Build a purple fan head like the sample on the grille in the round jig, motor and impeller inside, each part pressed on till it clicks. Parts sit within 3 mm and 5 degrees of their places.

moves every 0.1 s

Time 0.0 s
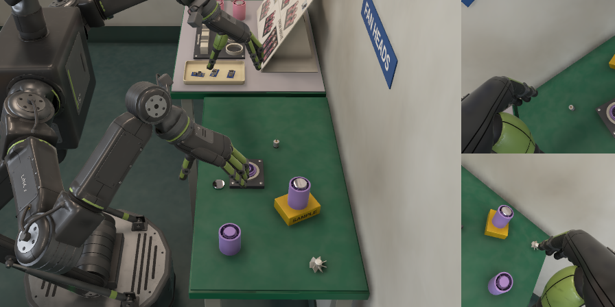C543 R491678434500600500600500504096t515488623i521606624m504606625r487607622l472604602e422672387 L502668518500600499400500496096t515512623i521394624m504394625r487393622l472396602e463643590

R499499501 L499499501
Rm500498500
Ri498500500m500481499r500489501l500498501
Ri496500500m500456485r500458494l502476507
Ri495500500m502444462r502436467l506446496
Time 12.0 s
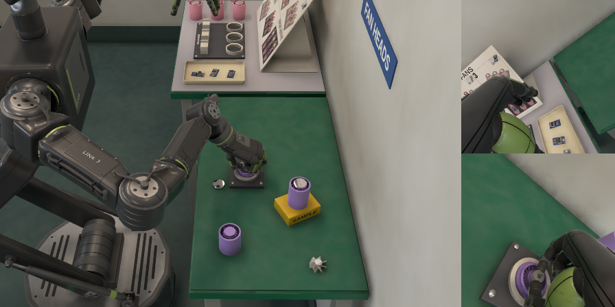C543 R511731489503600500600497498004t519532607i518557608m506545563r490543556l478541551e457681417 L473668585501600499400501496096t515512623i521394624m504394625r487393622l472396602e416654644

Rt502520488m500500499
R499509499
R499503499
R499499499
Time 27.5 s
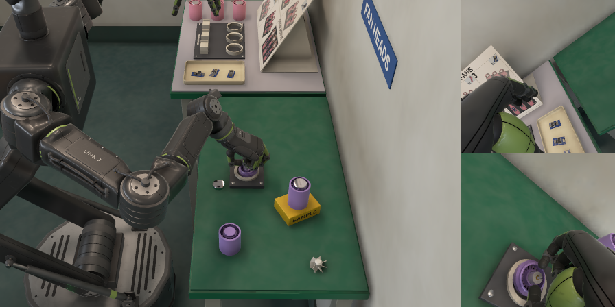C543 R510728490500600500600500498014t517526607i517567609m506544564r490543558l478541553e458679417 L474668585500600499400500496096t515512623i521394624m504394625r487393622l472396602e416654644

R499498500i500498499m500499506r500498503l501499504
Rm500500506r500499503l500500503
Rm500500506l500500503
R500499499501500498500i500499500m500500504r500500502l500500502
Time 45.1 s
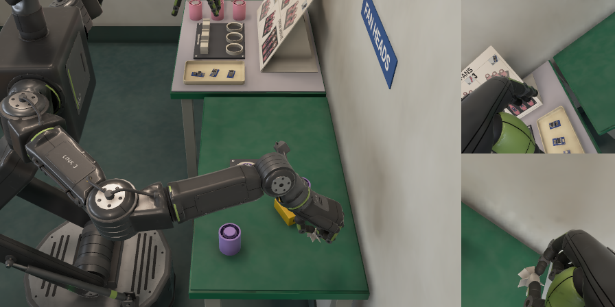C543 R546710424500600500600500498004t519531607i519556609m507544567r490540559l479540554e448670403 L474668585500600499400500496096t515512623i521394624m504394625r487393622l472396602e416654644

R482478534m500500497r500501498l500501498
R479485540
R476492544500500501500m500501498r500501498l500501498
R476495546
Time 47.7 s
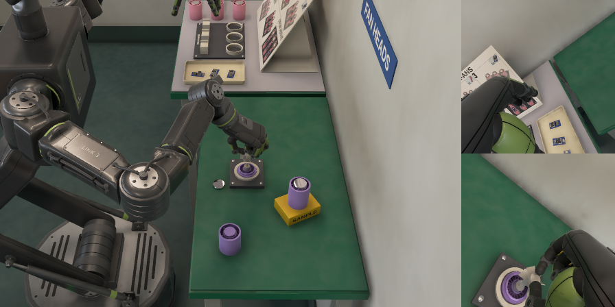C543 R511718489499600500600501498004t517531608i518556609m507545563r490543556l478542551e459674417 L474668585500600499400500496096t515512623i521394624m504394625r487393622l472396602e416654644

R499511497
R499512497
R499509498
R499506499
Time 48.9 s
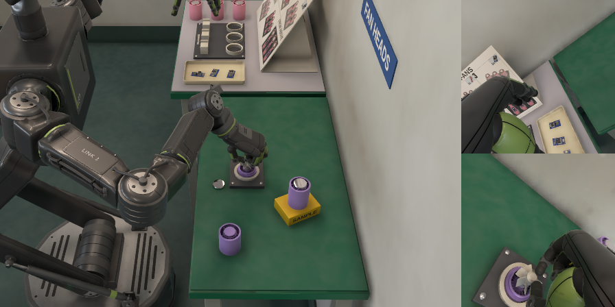C543 R511724488500600500600500498003t516532608i518555609m507545564r490543556l478542552e458677416 L474668585501600499400501496096t515512623i521394624m504394625r487393622l472396602e416654644

R499513501m500500499
R500516501t504521486i506477483l500500499
R500519501i505477483
R499520501
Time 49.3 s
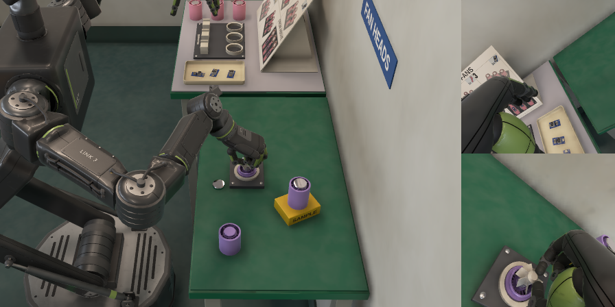C543 R511725488501600501600499498002t514533607i519555609m507544563r490543556l478542551e457678416 L473668585501600499400501496096t515512623i521394624m504394625r487393622l472396602e416654644

R500522501
R500523502
R500521502
R500516501
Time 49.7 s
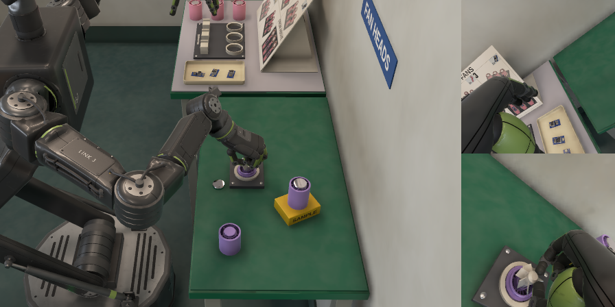C543 R511725488501600501600499498002t514533607i519555608m507544563r490543556l478542551e457678416 L473668585501600499400501496096t515512623i521394624m504394625r487393622l472396602e416654644

R500509501
R500502502
R499497502
R499496502
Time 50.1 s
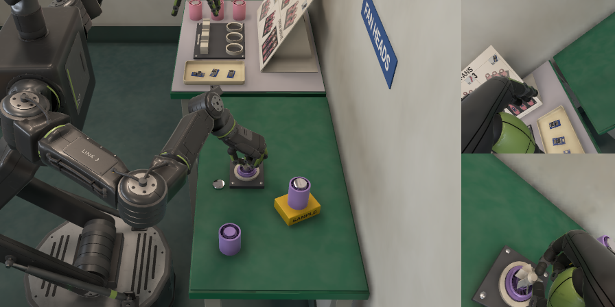C543 R511725488499600500600501498001t514533608i519555609m507544563r490543556l478542551e458677416 L474668585500600499400500496096t515512623i521394624m504394625r487393622l472396602e416654644

hold
R499498501t506518487i505480484m500501500
Rt505517490i504482486
Rt505518490
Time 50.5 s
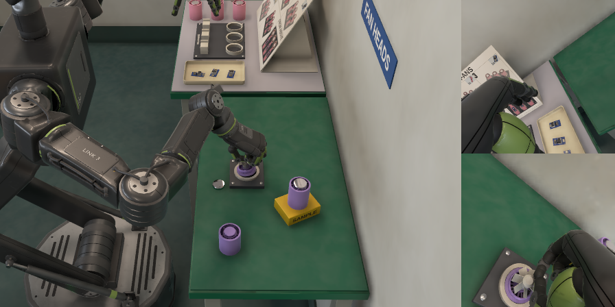C543 R511724489499600500600501498000t515538604i520548606m507545563r490543556l478542551e458677417 L474668585500600499400500496096t515512623i521394624m504394625r487393622l472396602e416654644

hold
R499500499t505519488
hold
Rt505519488
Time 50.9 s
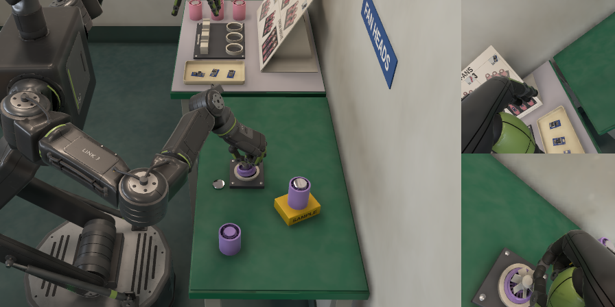C543 R511724489499600500600501498000t515538605i520547607m507545563r490543556l478542551e458677417 L474668585500600499400500496096t515512623i521394624m504394625r487393622l472396602e416654644

R499499499m500500499r500500499
Rt504514492i503487489m500501497r500501498l500501498
Rt504509495i503491493
Rt503504498i501495496r500501498
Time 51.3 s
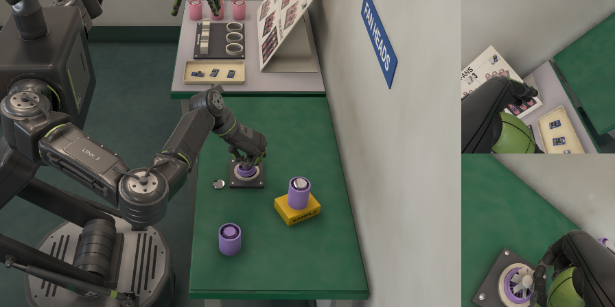C543 R511724488499600500600501498000t515538605i520547607m507546560r490544554l477542549e458677416 L474668585500600499400500496096t515512623i521394624m504394625r487393622l472396602e416654644

Rt503499500i501499499r500501498l500501499
Ri501500499m500499503r500499501l501499502
Rm500498505r500498503l501499503
R499499500t502506497i500498497m500498506r500498505l502498505
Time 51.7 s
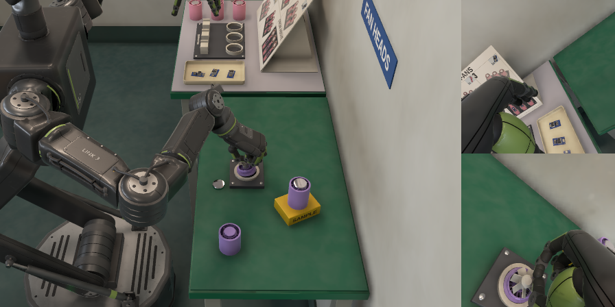C543 R511724488499600500600501498000t516537605i521548606m507545563r490542556l478542551e458677416 L474668585500600499400500496096t515512623i521394624m504394625r487393622l472396602e416654644

Rt502509495i500495495r500499502l501499501
R500498499t502508497i500496497m499500503r500499502l500500501
R500495498500500499500t501502500i499502500m499499505r500500503l500500503
R499493498t501498502i498508502m500499507r500499504l500499504
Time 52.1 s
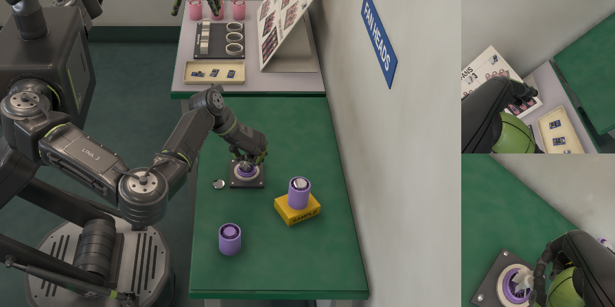C543 R511723488500600500600500498000t516539605i520550606m506544569r490541560l478541554e458676416 L474668585500600499400500496096t515512623i521394624m504394625r487393622l472396602e416654644

R498493499i498509502m500500506l501498506
R499495500i499506501m500500504r500498504
hold
Rm500500501r500499503l500500502
Rr500500502
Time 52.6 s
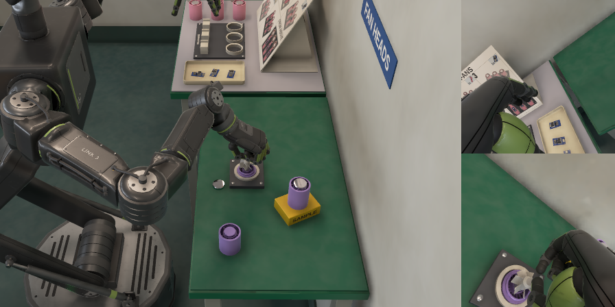C543 R511721488500600500600500498000t517537606i519557607m506543574r490539565l479539559e458676416 L474668585500600499400500496096t515512623i521394624m504394625r487393622l472396602e416654644

Rt500496500i499504500
R498499500t500492502i499508501r500501501
R497499502
R496499503t500495500i499504500
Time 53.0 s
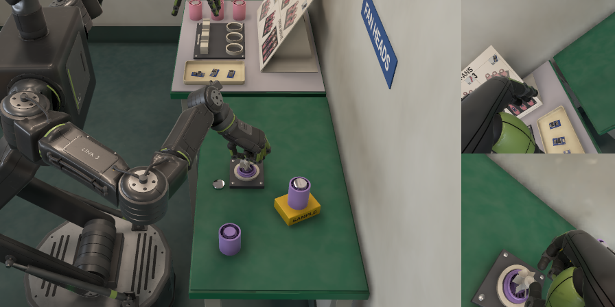C543 R511721489500600500600500498009t517530608i518564608m506543574r490540566l478539560e458676416 L474668585500600499400500496096t515512623i521394624m504394625r487393622l472396602e416654644

R496500502
R497503501
R498506500
R499507500
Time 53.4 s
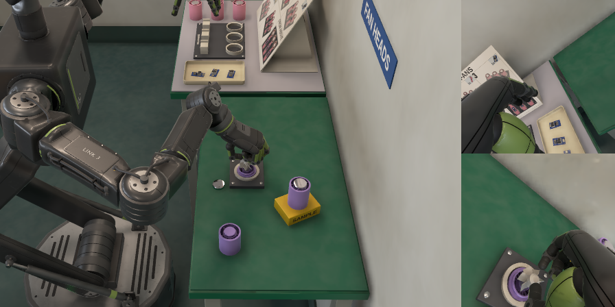C543 R510723490500600500600500498010t517529607i518565608m506543574r490540566l478539560e458676417 L474668585500600499400500496096t515512623i521394624m504394625r487393622l472396602e416654644

R499507499
R499504499
hold
hold
R500500499t500505500i500495500
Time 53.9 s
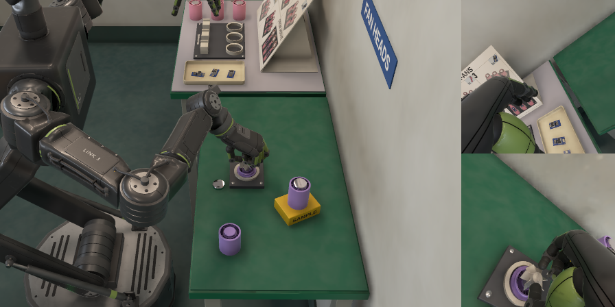C543 R510725490500600500600500498010t517529607i518565608m506543574r490540566l478539560e458677417 L474668585500600499400500496096t515512623i521394624m504394625r487393622l472396602e416654644

R500501498
hold
Rt500498500i501495500
Rt500499499i500498499
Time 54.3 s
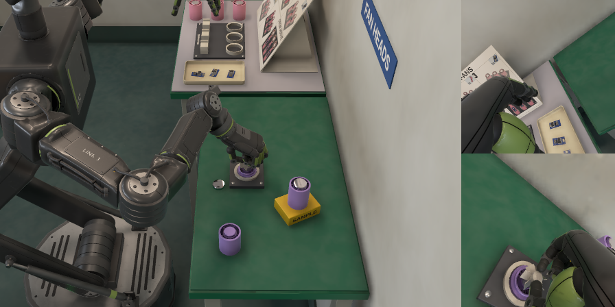C543 R510725489500600500600500498005t517531607i518559608m506543574r490540566l478539560e458678417 L474668585500600499400500496096t515512623i521394624m504394625r487393622l472396602e416654644

Rt501502498i501496498m500500498r500500498l501500498
Rt501507496i501495496m500500497r500500497l501500497
Ri501494497m500500497
Rt500508497i501492496m500500497r500500497l501500497
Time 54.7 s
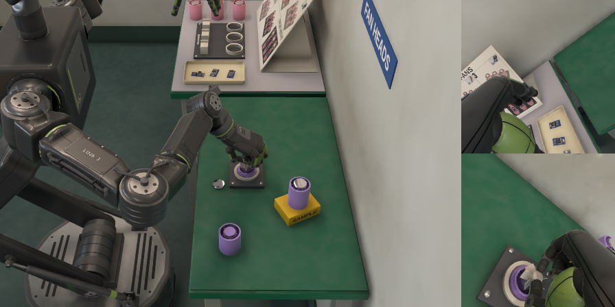C543 R510725489500600500600500498003t518533605i518560608m506544571r490540563l479539557e458678417 L474668585500600499400500496096t515512623i521394624m504394625r487393622l472396602e416654644

R499499499m500500497r500500497
Rm500500497l501500498
R499497499m500500497r500500497l500500498
R499496499
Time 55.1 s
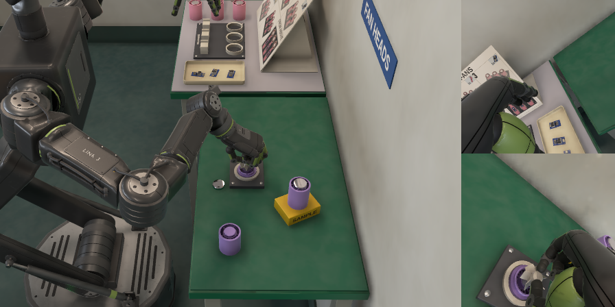C543 R510725489500600500600500498003t517533606i518559608m506544568r491540560l479539555e458677417 L474668585500600499400500496096t515512623i521394624m504394625r487393622l472396602e416654644

Rm500500497r500500497l500500498
hold
Rm500500497r500501498l500501498
hold
Rt500505498i501494497
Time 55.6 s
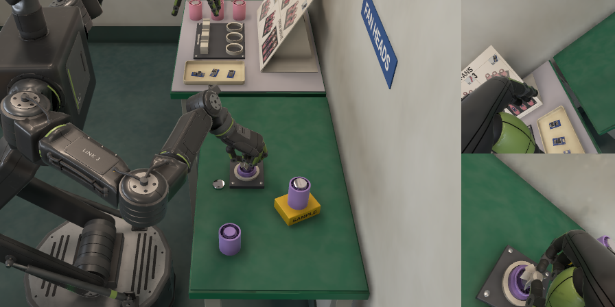C543 R510725489500600500600500498003t517533606i518559608m507544564r491541557l479540552e458677417 L474668585500600499400500496096t515512623i521394624m504394625r487393622l472396602e416654644

R499500500t500502499i500498499m500500501r500499500l500500501
R499502500t500499500i500501500r500499501l500499501
Rt500496500i499503500
R499499499t500494500i499506500
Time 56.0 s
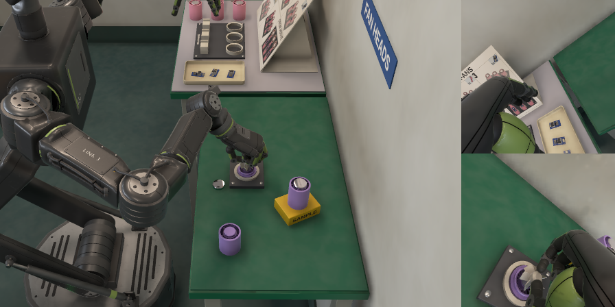C543 R510725489500600500600500498005t517532606i518560608m506544565r491540558l478539553e458677417 L474668585500600499400500496096t515512623i521394624m504394625r487393622l472396602e416654644

R499489497t499488501i498514500m500500504r500500503l500500503
R498478493i499511499m500500506r500500504
R496479478m500500506r500499503
R492487463t500498500i500502500m500500505r499501504l500500502
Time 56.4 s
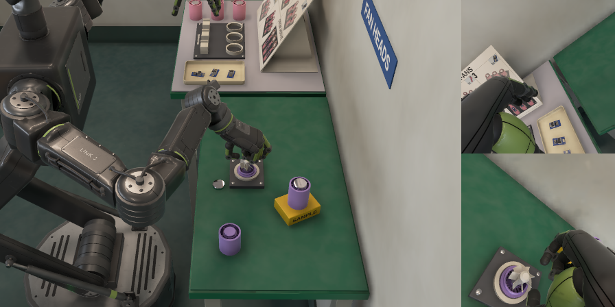C543 R509719485500600500600500498022t516521607i517573607m506543570r491539562l478539556e456674413 L474668586500600499400500496096t515512623i521394624m504394625r487393622l472396602e416654644

R490492453m500500504r499501504
R490495451l500500502
R490496450r500500502
R490496450l501500502
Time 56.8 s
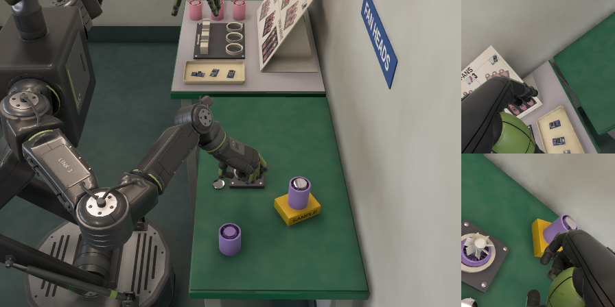C543 R506717467500600500600500498023t517520607i517573608m506543574r490540565l478539557e442672398 L474668585500600499400500496096t515512623i521394624m504394625r487393622l472396602e416654644

R490496451
R489496451
R490496454l500500501
R491496457
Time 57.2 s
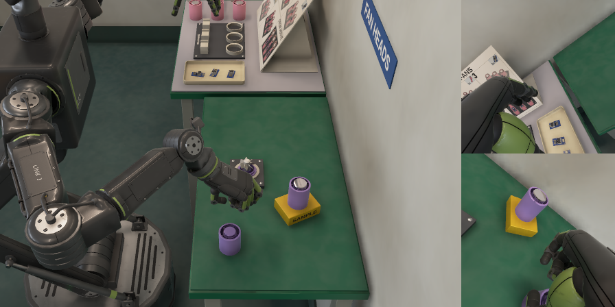C543 R502716444500600500600500498023t517520607i517573608m506543574r490540566l479539559e424669387 L474668585500600499400500496096t515512623i521394624m504394625r487393622l472396602e416654644

R493496466
R495497476
R497498487
hold
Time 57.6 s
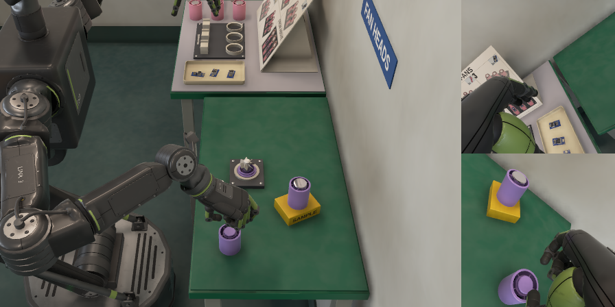C543 R500715433500600500600500498023t517520607i517573608m506543574r490540566l479539560e415668384 L474668585500600499400500496096t515512623i521394624m504394625r487393622l472396602e416654644

hold
hold
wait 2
R500499502
hold
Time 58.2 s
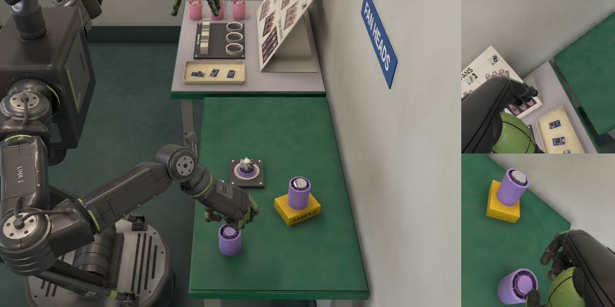C543 R500715433500600500600500498023t517520607i517573608m506543574r490540566l479539560e415668384 L474668585501600499400500496096t515512623i521394624m504394625r487393622l472396602e416654644

hold
hold
Rt500500501i500501502m500500501
Rt501495508i500507510m499501511
Rt503484515i501520516m498513533
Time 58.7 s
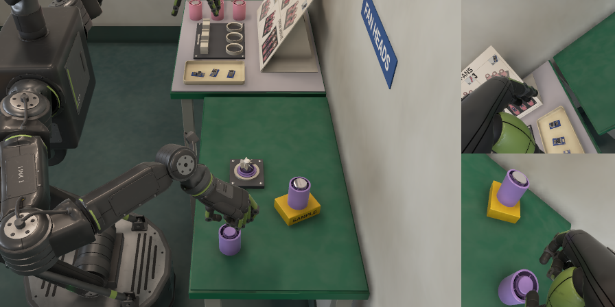C543 R500715433500600500600500498028t517518611i516578615m506543581r490540566l479539560e416668384 L474668585500600499400500496096t515512623i521394624m504394625r487393622l472396602e416654644

Rt500474515i504527513m499541547
Rt499474509i506523506m500555539
Rt499483502i506512501m502550518
Rt498493500i504504500m502528503
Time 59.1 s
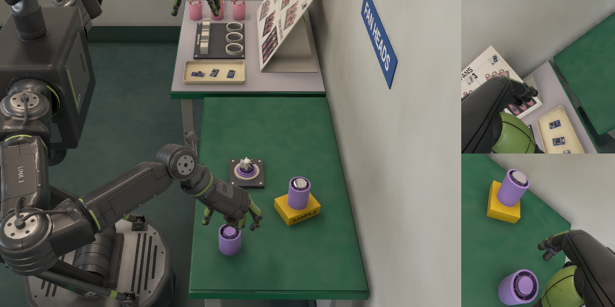C543 R500715433500600500600500498096t517490624i523605624m506599626r490540566l479539560e416668384 L474668585500600499400500496096t515512623i521394624m504394625r487393622l472396602e416654644

Rt498497499i502501500m501512499
hold
hold
R498505499t500509501i500489501m500489500
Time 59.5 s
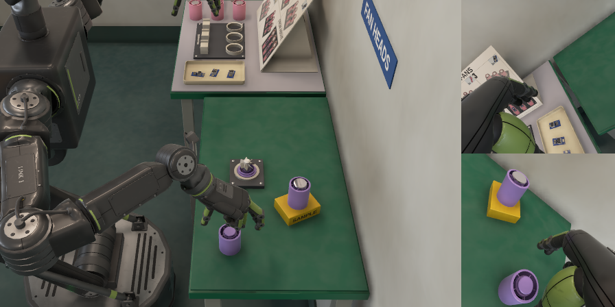C543 R500715433500600500600500498096t515488623i524606624m507606625r490540566l479539560e416668384 L474668585500600499400500496096t515512623i521394624m504394625r487393622l472396602e416654644

R498510499
R498512499t500508501i500494500m500495500
R499512500t500502500i500501500m500499500
R499512500t500510501i500496501m500495500r500500499l500500499
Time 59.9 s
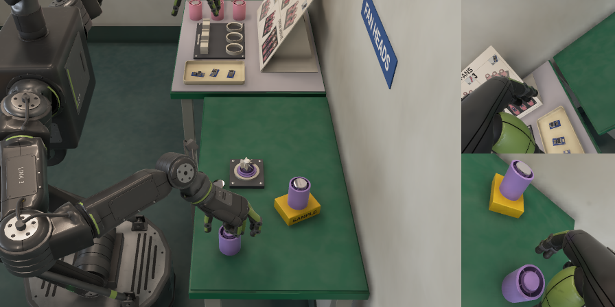C543 R499720433500600500600500498085t515497624i524597625m506597625r490540566l479539560e415669384 L474668585500600499400500496096t515512623i521394624m504394625r487393622l472396602e416654644

R499511501t500502500i500498500m500497500r500500501l501500500
R500507500t500511501i500494500m500496500r500500499l500500499
Rt500497499i500501499m500501500r500500501l500500501
R499499500
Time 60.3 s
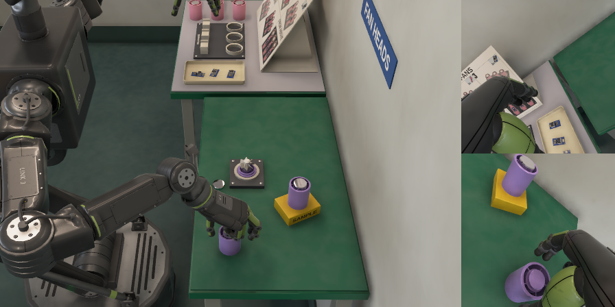C543 R499723433500600500600500498074t515504625i524593625m506593625r490540566l478539559e415669384 L474668585500600499400500496096t515512623i521394624m504394625r487393622l472396602e416654644

Rt500494499
Rt500505500i500494500m500495500
R500499500
R500500500i500494500m500495500
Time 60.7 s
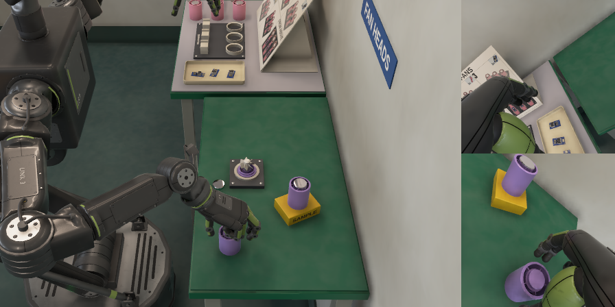C543 R499723433500600500600500498068t515506624i524588625m506590625r490540566l478539560e415669384 L474668585500600499400500496096t515512623i521394624m504394625r487393622l472396602e416654644

Rt500505500i500494500m500495500
Rt500504500i500494500m500495500
Rt500504500i500494500m500495500
Rt500504500i500495500m500495500
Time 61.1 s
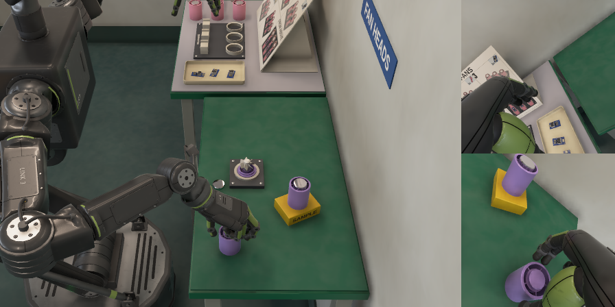C543 R499723433500600500600500498058t515510624i524582625m506584625r490540566l478539560e415670384 L474668585500600499400500496096t515512623i521394624m504394625r487393622l472396602e416654644

Rt500504500i500495500m500495500
Rt500504500i500495500m500495500
Rt500504500i500495500m500495500
Rt500504500i500495500m500495500
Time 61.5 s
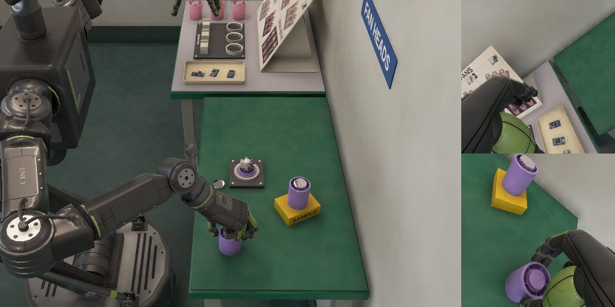C543 R499723433500600500600500498048t515514624i524576625m506578625r490540566l478539560e415670384 L474668585500600499400500496096t515512623i521394624m504394625r487393622l472396602e416654644

Rt500504500i500495500m500495500
Rt500499500i500501500m500495500
Rt500501500i500499500m500499500
Rt501514498i499494499m500495498r500500498l501500498
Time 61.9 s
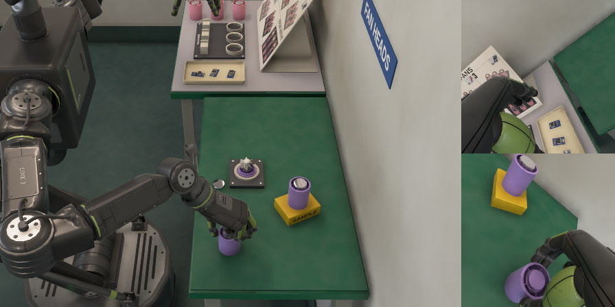C543 R499723433500600500600500498046t515514625i524575625m506575626r490540566l478539560e415670384 L474668585500600499400500496096t515512623i521394624m504394625r487393622l472396602e416654644

Rt502528494i499487497m500490496r500500497
Rt503536490i498483496m499484495l501500497
R499498500r500500497l501500497
R499488501t503535490i498482496m499483495r500500497
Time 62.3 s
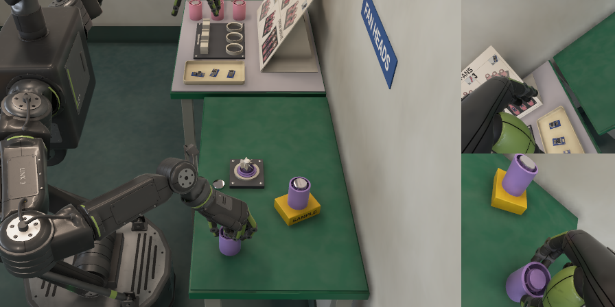C543 R499723432500600500600500498042t515517624i523574625m506575625r490540563l479539556e415669384 L474668585500600499400500496096t515512623i521394624m504394625r487393622l472396602e416654644

R500477504r500500497l501500498
R502472515r500500497l500500498
R505473527
R507480537r500501497l500500498e531498511
